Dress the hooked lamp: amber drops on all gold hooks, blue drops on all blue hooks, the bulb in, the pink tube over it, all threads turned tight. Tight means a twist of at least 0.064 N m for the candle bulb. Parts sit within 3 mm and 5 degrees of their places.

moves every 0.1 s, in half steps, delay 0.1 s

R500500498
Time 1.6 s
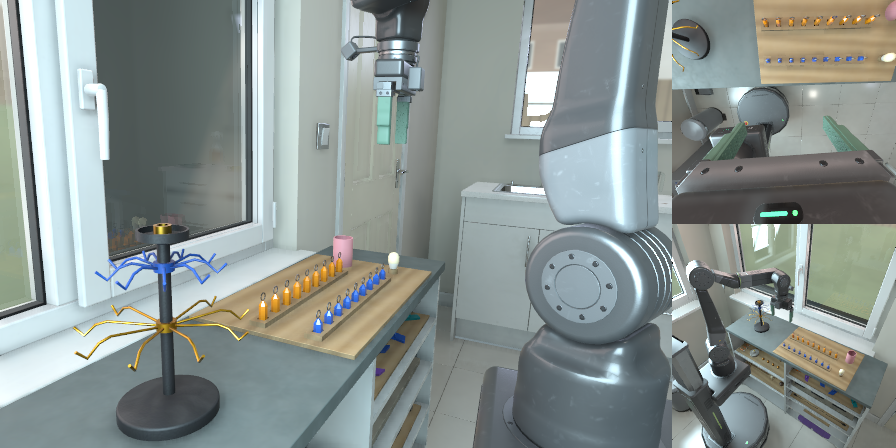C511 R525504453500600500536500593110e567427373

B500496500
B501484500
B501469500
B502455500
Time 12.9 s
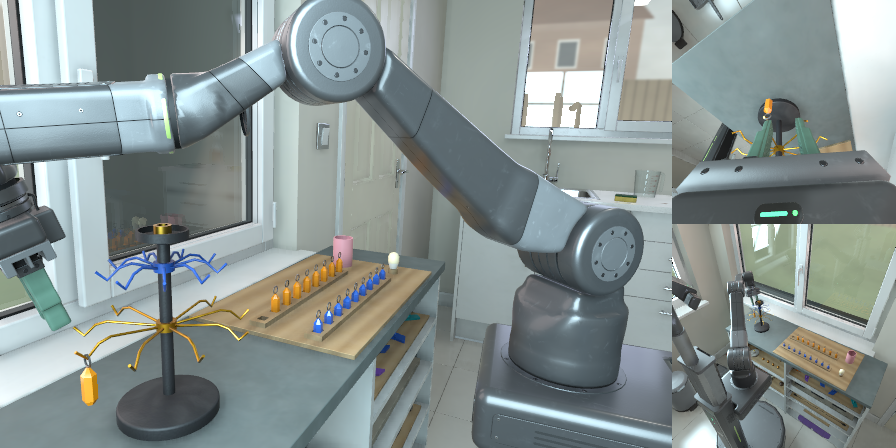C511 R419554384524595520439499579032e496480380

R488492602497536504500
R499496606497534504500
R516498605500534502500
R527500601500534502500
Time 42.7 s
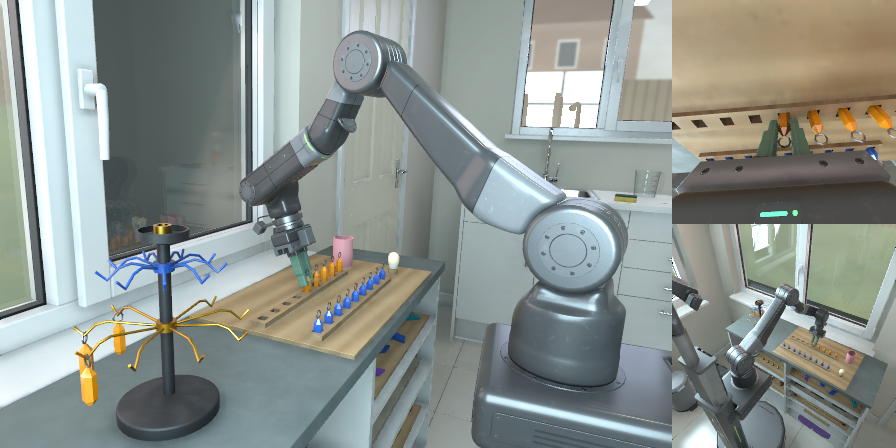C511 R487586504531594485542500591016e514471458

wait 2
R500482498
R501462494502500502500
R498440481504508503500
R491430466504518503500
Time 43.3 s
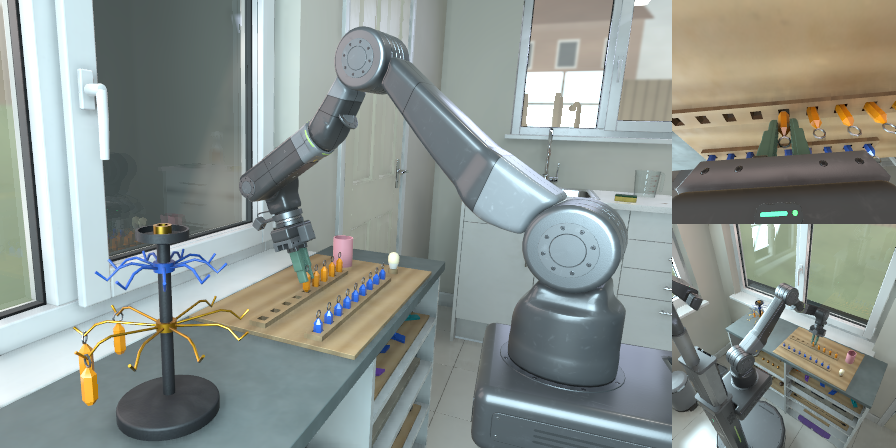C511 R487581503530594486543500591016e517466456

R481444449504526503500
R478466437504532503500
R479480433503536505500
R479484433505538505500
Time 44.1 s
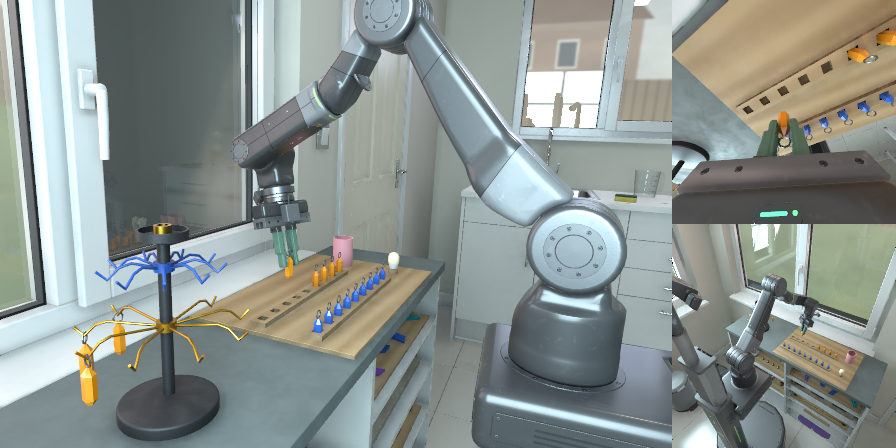C511 R477568477517596480580499560016e523453440

R479490433500538502500
R476490434500536502500
R477492432498536502500
R477490432497536504500
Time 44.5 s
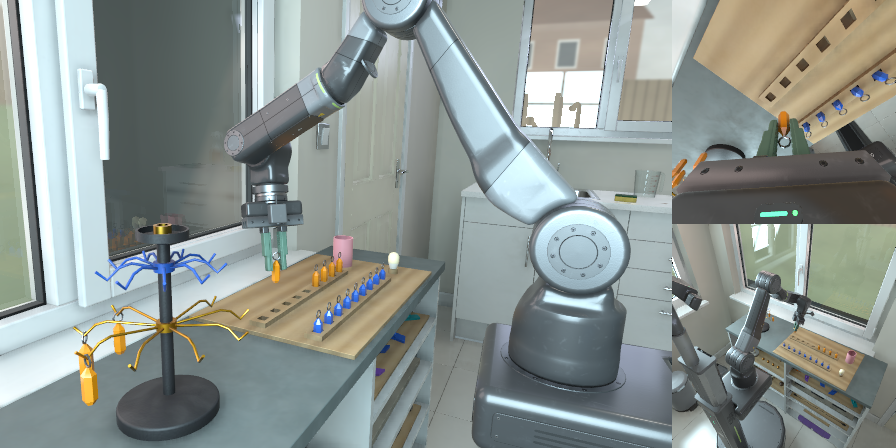C511 R472566463509597477594500535016e524449433

R479490433497536504500
R479490433496538501500
R477492432496538501500
R477494432496536501500
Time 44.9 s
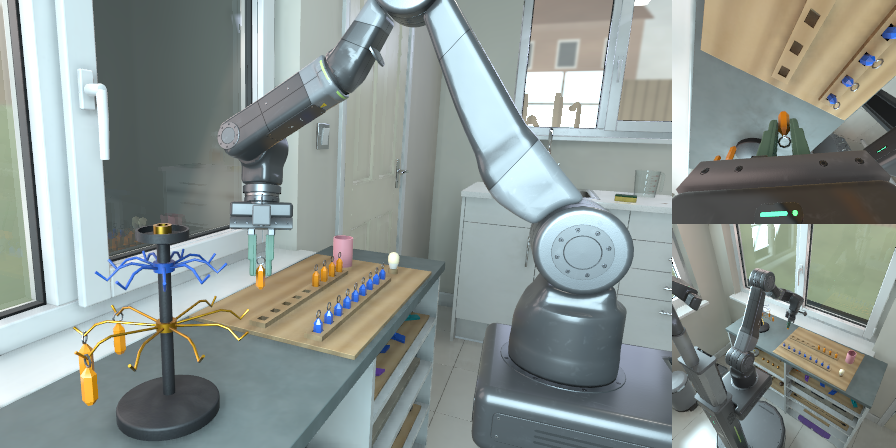C511 R467564448501596473600501507016e526446426

R477494430494536501500
R477494430492536500500
R476498428492536500500
R476504428492532500500
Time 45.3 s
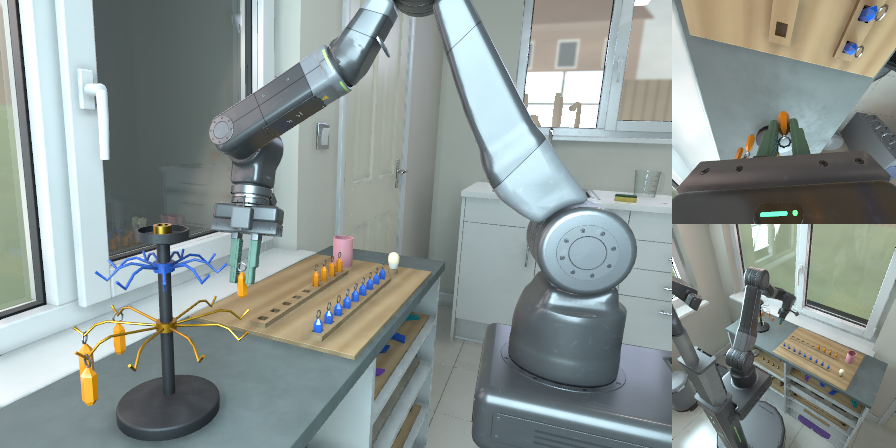C511 R461564433493595470598501480016e527444420

R481512441494522499500
R488518459498510500500
R494514478
hold
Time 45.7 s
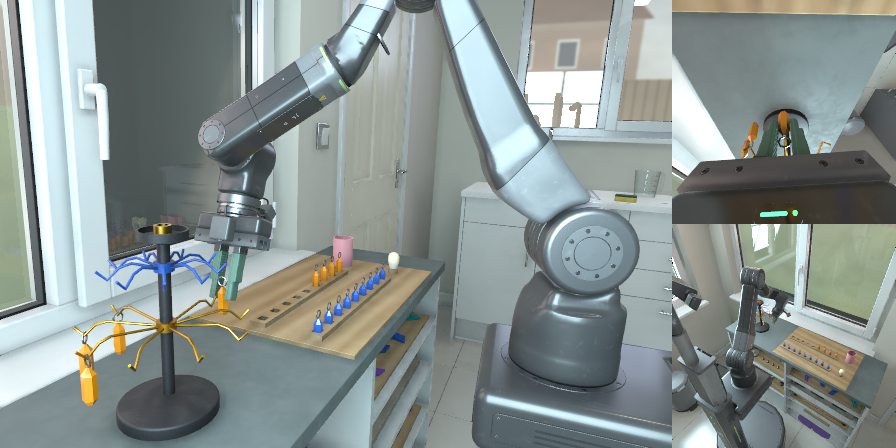C511 R457567422489594468594500467016e525445416

hold
hold
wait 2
R502498502
R504500503
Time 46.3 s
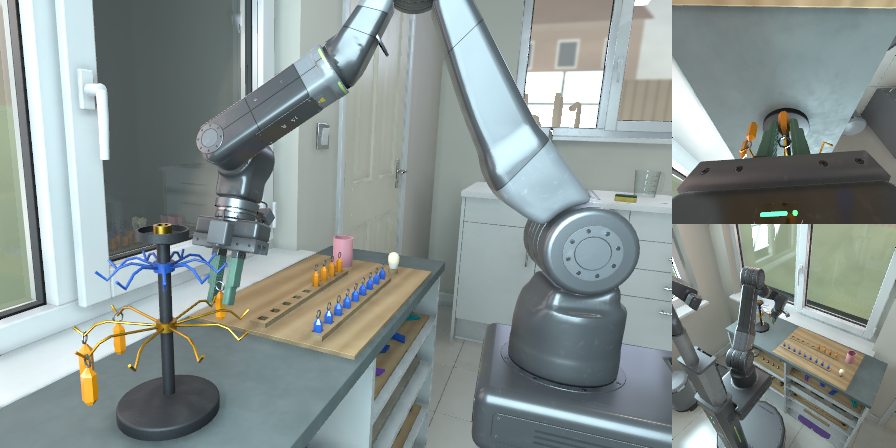C511 R457567421489594468594500467016e525445416

hold
hold
hold
R499506494500502500500
R496516487
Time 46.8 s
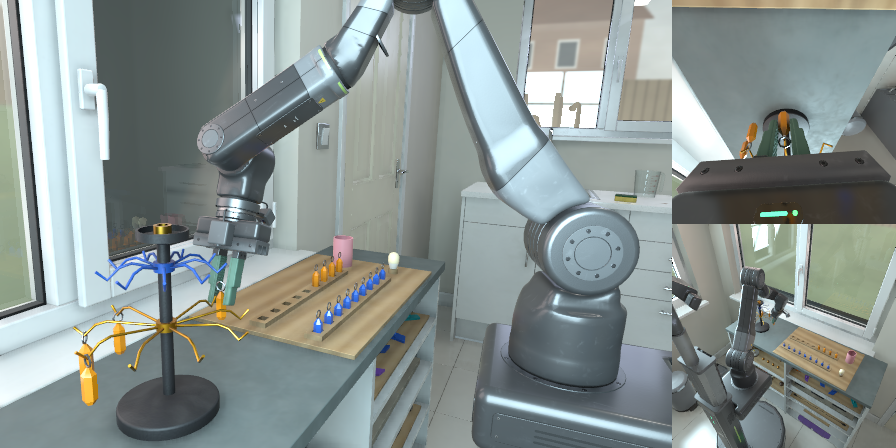C511 R457568421488594468594500466016e525445416

R497518483
R497516485
R497514485
R496514487500500500516
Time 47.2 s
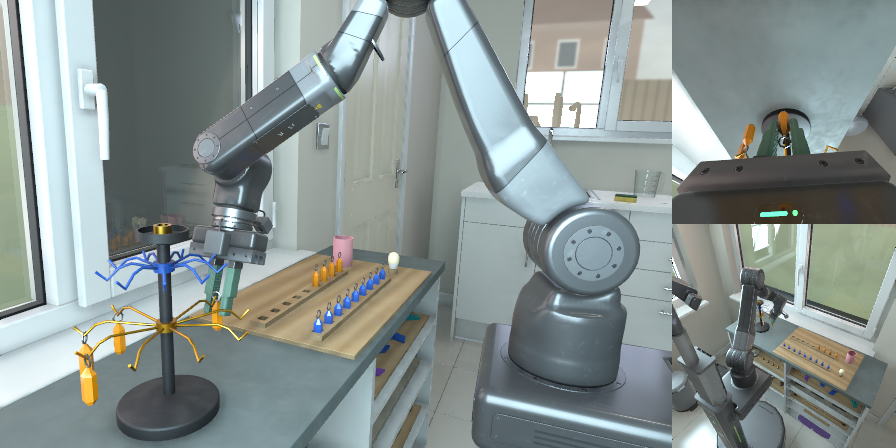C511 R456572418488594468594500466016e522447415

R498512489
R499510494
hold
R502500498
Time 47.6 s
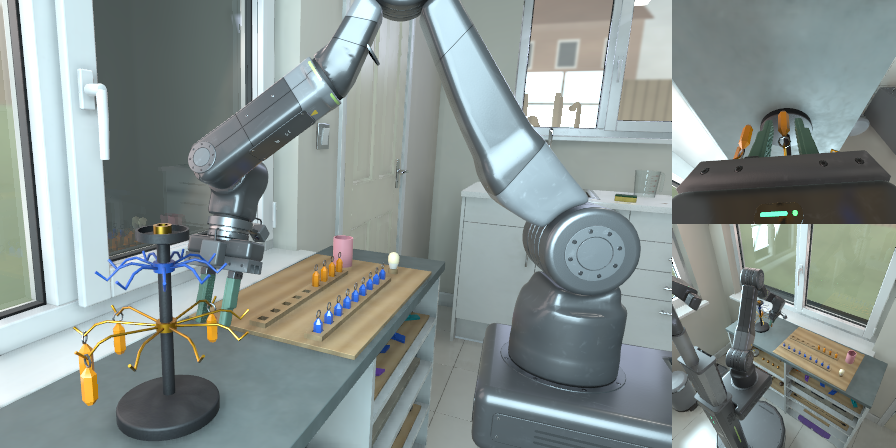C511 R455574416489594468594500466032e520448414

hold
hold
hold
hold
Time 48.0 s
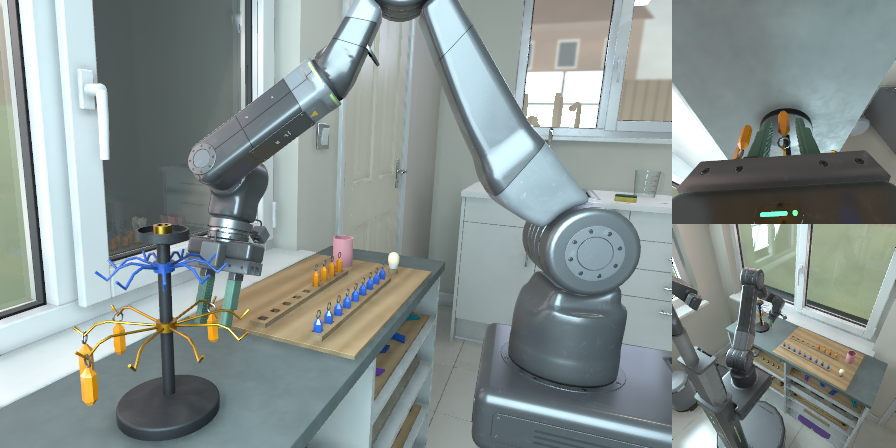C511 R455574416489594468594500466032e521448414

R506478511
R509454524
R516430542500498502500
R524422554501494504500
